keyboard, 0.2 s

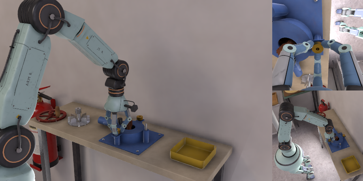R -75 536 1085, 0 100 0, -93 0 -36, 21, tips 0 -18 146, 16 9 146, -16 9 146. Base. Camera 606, 0 32 95, 100 0 0

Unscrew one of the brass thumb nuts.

> d1 w1 q8 x13 thumb 0 -12 6 index 13 8 8 middle -16 8 9
